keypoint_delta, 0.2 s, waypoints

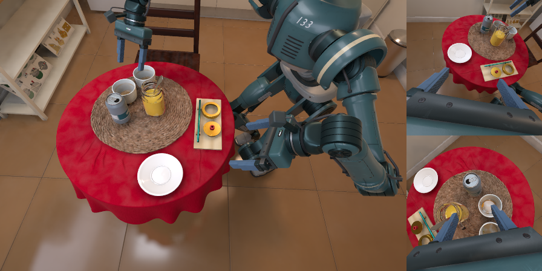R -220 513 600, -21 87 -45, -89 3 46, 75. L 125 459 262, -64 71 30, 42 0 91, 110. Base. Camera 706, 5 85 53, 100 -5 0

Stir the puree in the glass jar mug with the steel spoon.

R577461470442509526514507534 L501500499499498502499499502 B500500500
